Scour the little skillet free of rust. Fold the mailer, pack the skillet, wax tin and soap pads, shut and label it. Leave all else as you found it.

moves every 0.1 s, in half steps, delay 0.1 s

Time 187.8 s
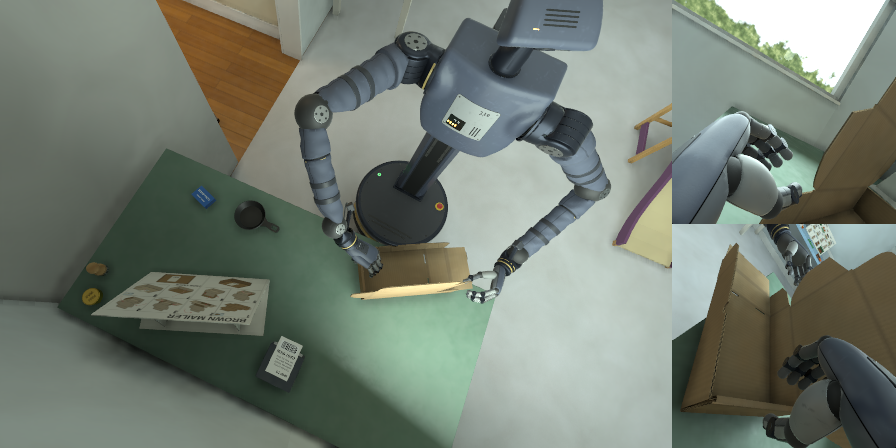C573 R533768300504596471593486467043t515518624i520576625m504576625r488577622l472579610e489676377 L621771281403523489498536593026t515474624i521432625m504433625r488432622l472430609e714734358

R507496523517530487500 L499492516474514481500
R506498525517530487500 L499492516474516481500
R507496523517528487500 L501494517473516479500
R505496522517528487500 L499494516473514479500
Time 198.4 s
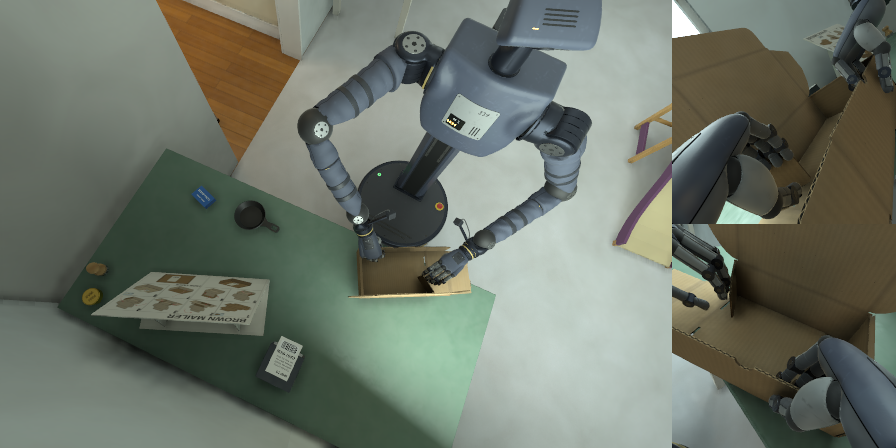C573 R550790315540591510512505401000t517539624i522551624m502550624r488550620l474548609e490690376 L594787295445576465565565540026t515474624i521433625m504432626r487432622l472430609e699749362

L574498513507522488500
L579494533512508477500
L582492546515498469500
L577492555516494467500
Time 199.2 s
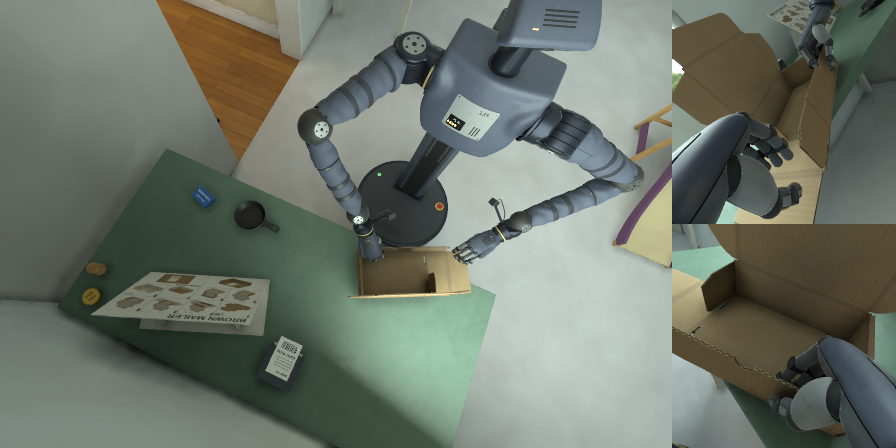C573 R550790315540591510512505401000t517539624i522551624m502550624r488550620l474548609e490690376 L622785317468593481580537547026t515474624i521433625m504432626r487432622l472430609e726718359

L461508574502482497500
L436506542501490498500
L436504498501498498500
L451504465501508498500
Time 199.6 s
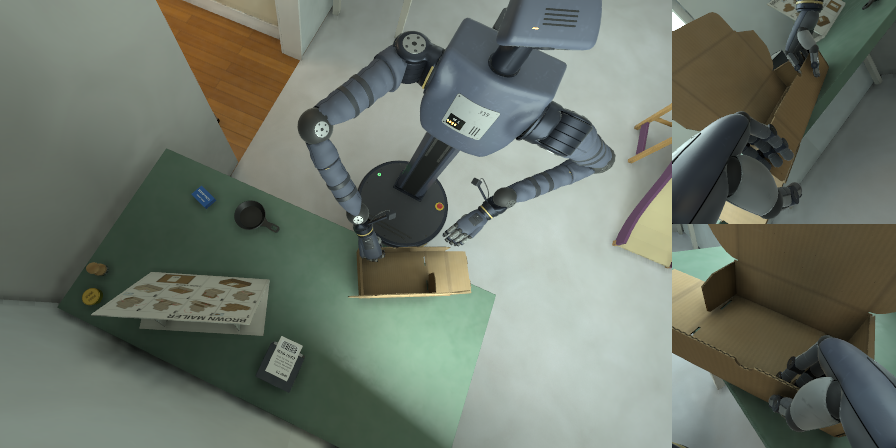C573 R550790315540591510512505401000t517539624i522551624m502550624r488550620l474548609e490690376 L613786331472594479575535556026t515474624i521433625m504432626r487432622l472430609e719730380

L474506436495516497500
L489506420488520493500
L487506419481520488500
L478504425477518488500
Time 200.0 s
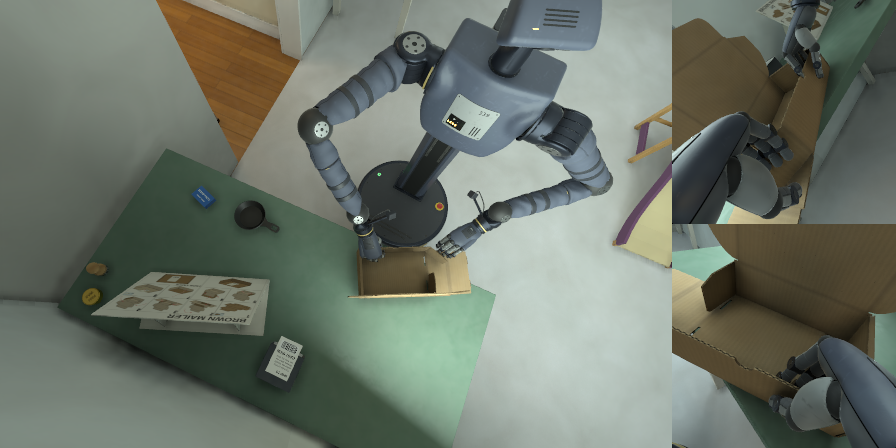C573 R550790315540591510512505401000t517539624i522551624m502550624r488550620l473548609e490690376 L608786318474594476582534545026t515474624i521433625m504433625r488432621l472430609e716733362

L462502436476520490500m500499500
L446500450478526493500
L434500478486528496500
L429502505494526499500i500498501
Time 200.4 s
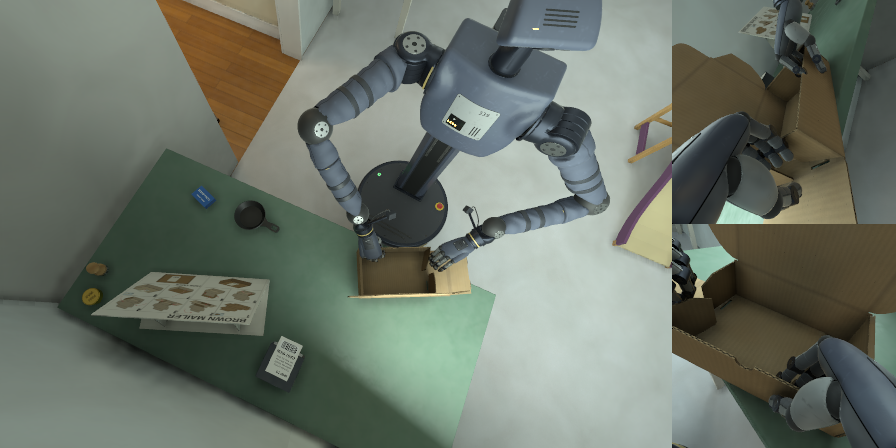C573 R550790315540591510512505401000t517539624i522551624m502550624r488550620l474548609e490690376 L599785305475590464591535524025t515474624i521434625m504433625r487432622l472430609e710734346

L436504531500518500500
L455504542i500498501
L490502513
L524504473
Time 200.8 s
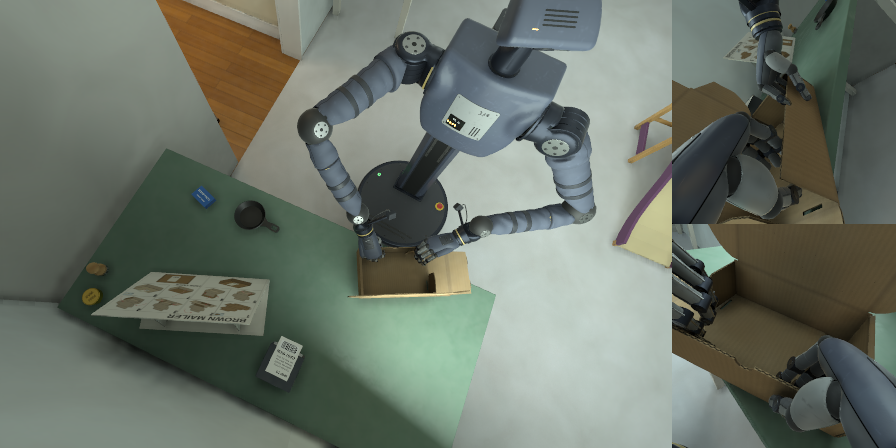C573 R550790315540591510512505401000t517539624i522551624m502550624r488550620l474548609e490690376 L587785312472590466593534514026t515474624i521434626m504433625r487432622l472430609e702739340

L544506464500494500500i500499500
L548506476500488500500
L548504487500482500500
L549504493502482501500
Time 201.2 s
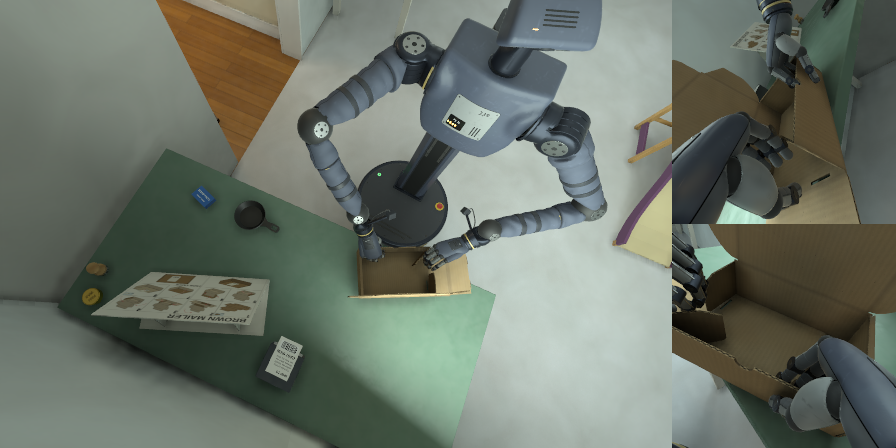C573 R550790315540591510512505401000t517539624i522551624m502550624r488550620l474548609e490690376 L597785306474590465592535519027t515474624i521432626m504433625r487432622l472430609e708735341

L554506496508492510500
L561508496514504518500i500501500
L566508496517510522500
L566508496517510522500
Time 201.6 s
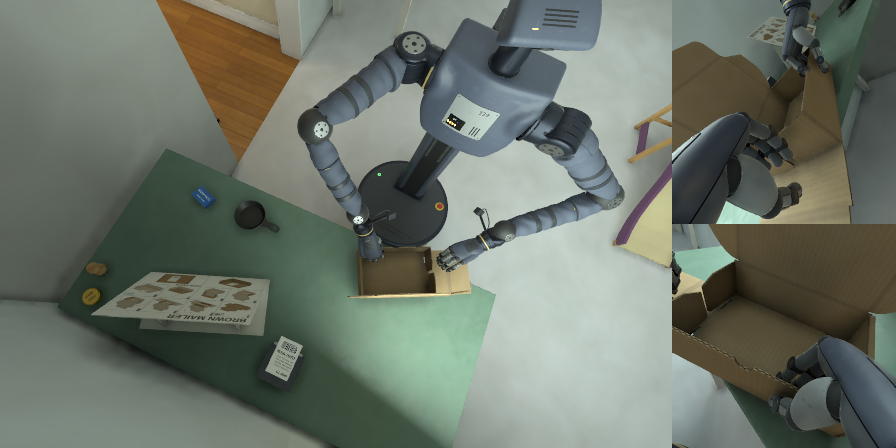C573 R550790315540591510512505401000t517539624i522551624m502550624r488550620l474548609e490690376 L609786306466589470588541525026t515474624i521432626m504433625r487432622l472430609e717728348

L563508497518512523500
L559508497517512522500
L536506494510506514500
L511504497504502505500
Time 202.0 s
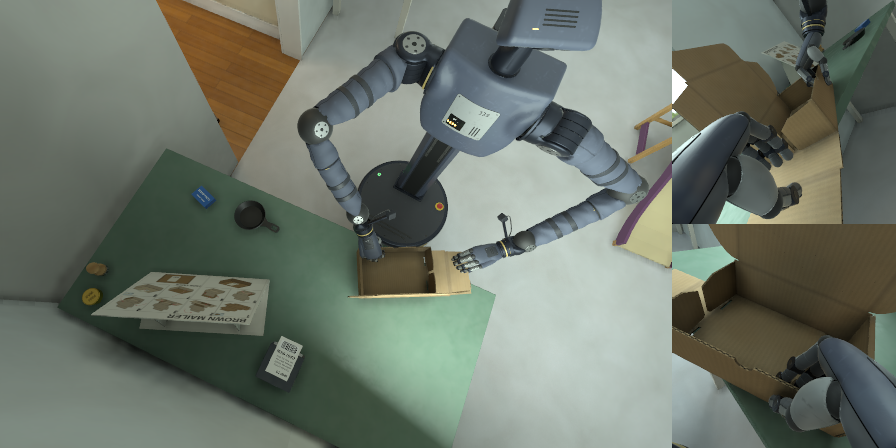C573 R550790315540591510512505401000t517539624i522551624m502550624r488550620l474548609e490690376 L622786307450585484582553524026t515474624i521433626m504433625r487432622l472430609e724716348

hold
hold
L541514495497500512500t500504500i500496500m500496500r500496500l500496500
L585526492493502526500t500512500i500487500m500488500r500488500l500487500e512510557
